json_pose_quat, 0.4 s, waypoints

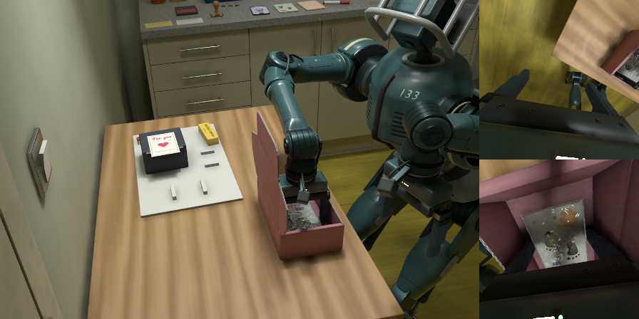R 453 105 22, 0 -1 -100, 96 -27 0, 102. L 404 378 181, 0 0 -100, 0 -100 0, 110. Base. Camera 940 852 760, -35 -77 -54, -89 44 -5
{"right": {"position": [0.453, 0.105, 0.022], "rotation": [0.003, 0.796, 0.605, -0.002], "gripper": 0.102}, "left": {"position": [0.404, 0.378, 0.181], "rotation": [0.000, 1.000, 0.001, 0.000], "gripper": 0.110}, "base": [0.000, 0.000, 0.000]}

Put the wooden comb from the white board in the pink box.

{"right": {"position": [0.450, 0.098, 0.102], "rotation": [0.003, 0.801, 0.598, -0.002], "gripper": 0.098}}
